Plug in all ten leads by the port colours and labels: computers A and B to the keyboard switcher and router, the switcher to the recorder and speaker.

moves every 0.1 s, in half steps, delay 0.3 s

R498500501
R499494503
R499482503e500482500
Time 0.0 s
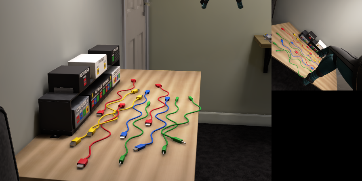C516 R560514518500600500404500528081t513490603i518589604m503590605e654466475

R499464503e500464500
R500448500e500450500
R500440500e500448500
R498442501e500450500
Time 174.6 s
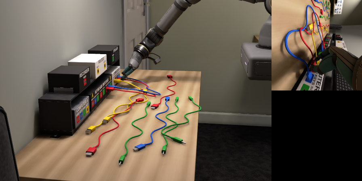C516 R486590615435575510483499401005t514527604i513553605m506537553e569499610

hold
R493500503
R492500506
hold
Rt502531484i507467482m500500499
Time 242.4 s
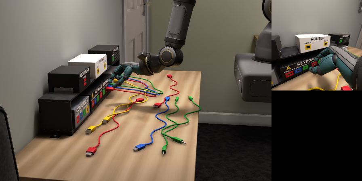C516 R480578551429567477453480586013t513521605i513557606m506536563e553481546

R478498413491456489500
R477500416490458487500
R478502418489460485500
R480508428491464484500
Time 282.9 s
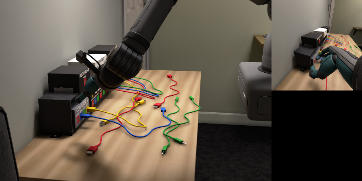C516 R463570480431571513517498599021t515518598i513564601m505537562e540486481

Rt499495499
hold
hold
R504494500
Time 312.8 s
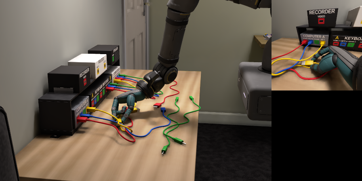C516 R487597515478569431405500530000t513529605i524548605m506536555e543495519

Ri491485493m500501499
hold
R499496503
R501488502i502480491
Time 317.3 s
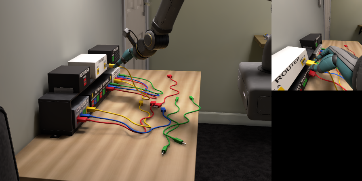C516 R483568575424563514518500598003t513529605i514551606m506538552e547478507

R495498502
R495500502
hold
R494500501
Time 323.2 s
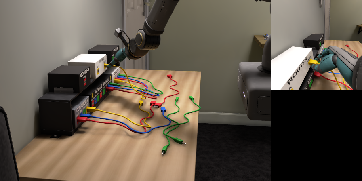C516 R477568574424563516520500598004t510532603i512558606m506538553e544481504

Rt501497500i500499500m500499502
Rt501496501i500496500m500499505
hold
R501500502t501497501
Ri500497499m500500502
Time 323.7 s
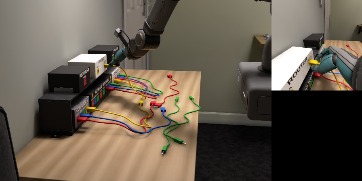C516 R477568575424563516520500598008t511529603i512559606m506538553e544481504

Ri501497499
Ri501497500m500500502
Ri501497500
Ri500496500m500500502
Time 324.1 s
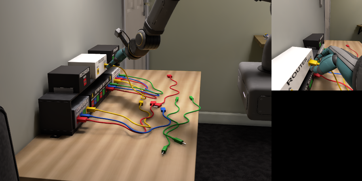C516 R477568575424563516520500598010t512525604i512557606m506537558e544481504

R502496499
R506490499
R515480495
R526468495i500496499
R532458494
R534454493i500499499
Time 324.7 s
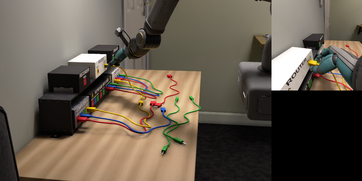C516 R477567575424563515520500598009t512525604i512556606m506537561e544481504

R531460495i500501500m499500501
R523470496i500502500
R513482499t501500500
R506492499m500500501
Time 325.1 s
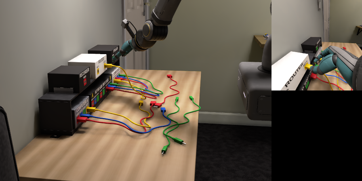C516 R483560573424563516520500598008t512524604i513552605m506537561e549474503

hold
hold
hold
hold
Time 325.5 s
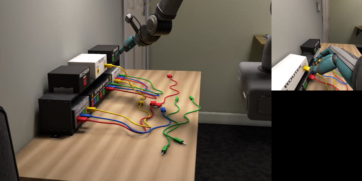C516 R485556573424563516520500598009t513524605i513554605m505537562e552470502

Rt500496501i500505502
Rt500486502i499517502
Rt500474501i500526501
Rt500470498i500528497
Rt500477496i501519496
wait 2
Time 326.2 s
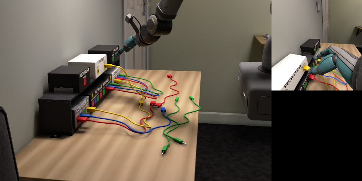C516 R486557573424563516520500598029t513512607i512570608m505537562e552470502

Rt500498500
hold
hold
R503500497500504500500t500509500i499496499
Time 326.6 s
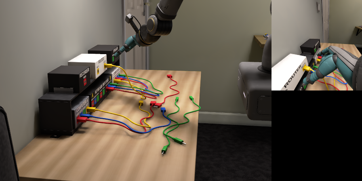C516 R486557573424563516520500598058t513491603i513585605m505537562e552470502

R507502490500510500500t500513496i499489492
R516508477499518498500t500516490i500489491
R523510468499526498500t500513488i500490487
R531514457499534498500t501511490i501491491
R536516453499540498500t501511495i501490495e485512428
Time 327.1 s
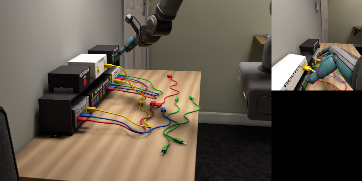C516 R486557572425563518523500597044t513500602i512576602m505537562e552470501

R539516450499544498500t501509498i501490499
R538518448498544496500t500505499i500495500
R538518448498544496500i500496500
R540520447497544497500
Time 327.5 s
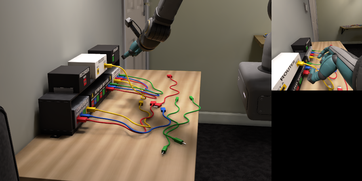C516 R491559566430564531540500591026t514513591i513566591m505537562e549471491

R540518447497544497500
R539518450497544497500t500502500
R539518450498544496500t500501500i500497499
R539518450497544497500i500501500
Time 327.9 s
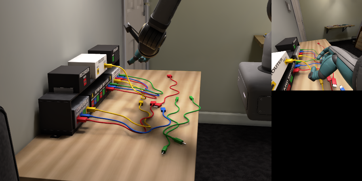C516 R500563556443565550566500575018t514518590i514559591m505537562e549472484

R538518448497544499500t500501500i500501500
R536518449497544499500
R536518449497544499500
R539518450497544497500
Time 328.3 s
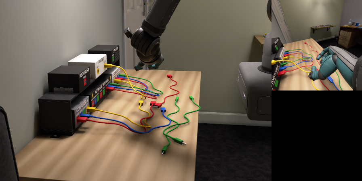C516 R508566546460567562584500554016t514519590i514558591m505537562e548473483

R539522450497542497500
R537530450497542499500
R532546459497536499500
R525558469497530499500
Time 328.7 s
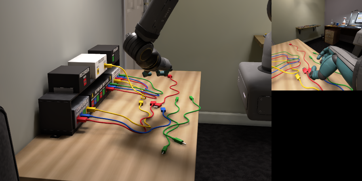C516 R514569538476568569595500532015t514520590i514559591m505537562e546476482

R516560482497518499500e475544513
R507552490e480538514
R502538499
R501524502
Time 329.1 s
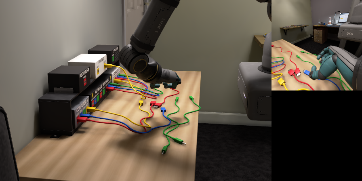C516 R521578530495569572600500507015t514520590i514559591m505537562e542482483

R498512501
hold
hold
hold
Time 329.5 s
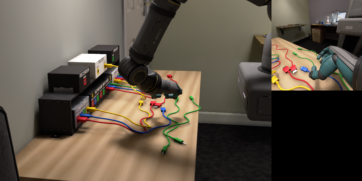C516 R522584529496569572600500505015t514520590i514559591m505537562e539488484

R501506508500502500500
R501514517
R499528531500506500500e489524529
R499538542500506500500e486536542
R499548551500508500500
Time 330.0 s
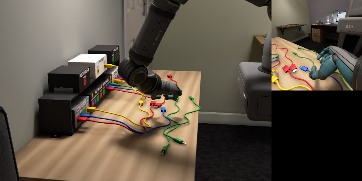C516 R522586529497569572600500505015t514520590i514559591m505537562e538489485

R500550548500508500500
R499548536
R500540520
R500530509
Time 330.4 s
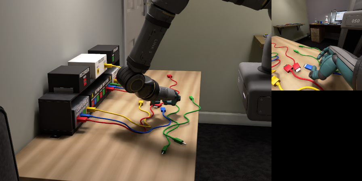C516 R522593537500569572600500501015t514520590i514559591m505537562e536495491

R501518502
R500510500
Rt500499500
hold
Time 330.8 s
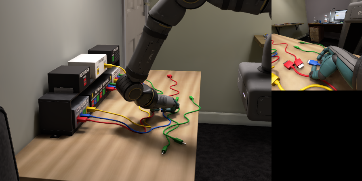C516 R522600541501569572600500499015t514520590i514559591m505537562e534503494

hold
Rt500504500i501495500
R498502501
hold
R501502502t499504500i500495500
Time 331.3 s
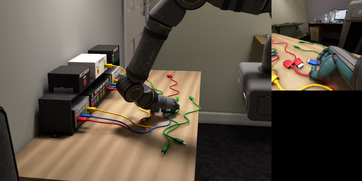C516 R522600540501569572600500499015t515520590i514559591m505537562e534503494

Ri500495500
Rt499503500
Rt499503500i500495500
Rt500504500i501495500
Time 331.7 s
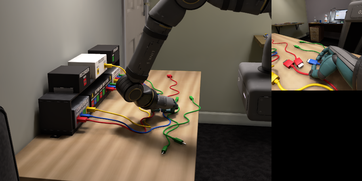C516 R522600541501570572600500499010t515523591i515553591m505537562e534503494

Rt499502499i500498499
Rt500507497i501494497m500500498
Rt500511495i502490494m500500497
hold
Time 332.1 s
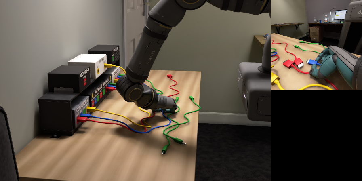C516 R522600541501569572600500499006t515525591i515550592m505537562e534503494

Rm500500497
hold
Ri502489494m500500497
hold
